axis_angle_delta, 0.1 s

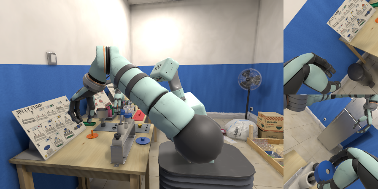R 415 80 246, 0 0 -100, 0 100 0, 43, tips 13 11 104, 18 67 106, 3 66 105. L 435 389 309, 0 1 -100, -100 9 0, 20, tips 12 -23 104, 17 -56 106, 3 -55 105. Base. Camera 190 802 467, 15 -97 -18, -99 -15 -2

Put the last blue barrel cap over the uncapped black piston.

right position: 0.0 0.0 -0.3; rotation: -0.19 0.98 0.00 1.9; gripper: 2.9; thumb: 0.1 1.5 -0.2; index: 0.0 -1.0 -0.1; middle: 0.0 -0.5 -0.1
left position: 0.0 0.0 0.0; rotation: 0.90 -0.43 0.04 0.1; gripper: 2.0; thumb: 0.0 0.0 0.0; middle: 0.0 -0.1 0.0
